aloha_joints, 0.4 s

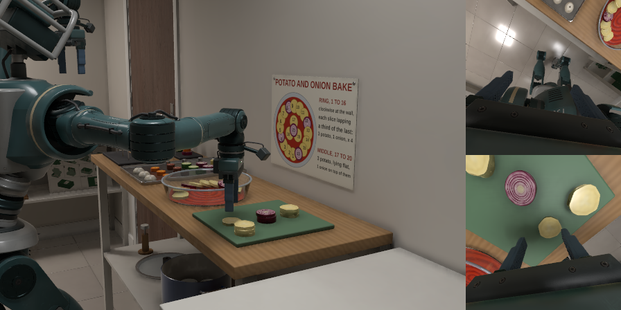R joints 111 92 -111 110 -90 90 -108, 351 -463 63, 0 1 -100, -81 -59 -1, 66. L joints 157 39 -100 108 -31 105 -108, 251 141 389, 0 0 -100, 0 -100 0, 110. Torso joints 377. Base. Camera -504 -1318 420, 70 69 -19, 70 -71 0
[2.735, 0.686, -1.754, 1.881, -0.537, 1.830, -1.885, 1.00, 1.943, 1.609, -1.936, 1.923, -1.574, 1.575, -1.879, 0.60, 0.377, 0.000, 0.000, 0.000]

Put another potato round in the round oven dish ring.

[2.735, 0.685, -1.754, 1.882, -0.537, 1.830, -1.885, 1.00, 1.937, 1.644, -1.927, 1.932, -1.590, 1.594, -1.898, 0.60, 0.377, 0.000, 0.000, 0.000]
